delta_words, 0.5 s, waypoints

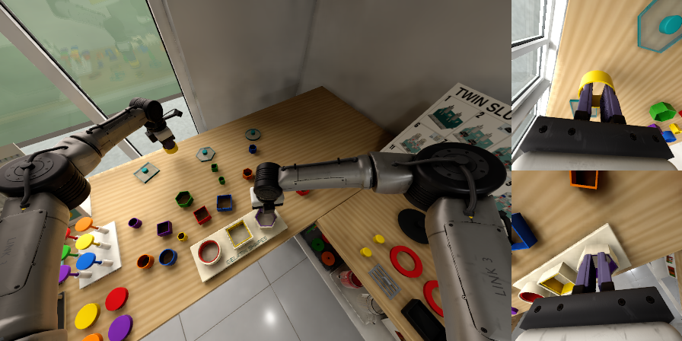R 33 554 213, 0 100 0, 99 0 14, 8. L -366 544 480, 0 100 0, 72 0 -69, 16. Base. Camera 628, 0 84 54, 100 0 0

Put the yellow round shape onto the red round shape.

R left 5 away 91 ccw 20 open 1 L right 86 up 12 near 83 cw 8 open 3 B500500500
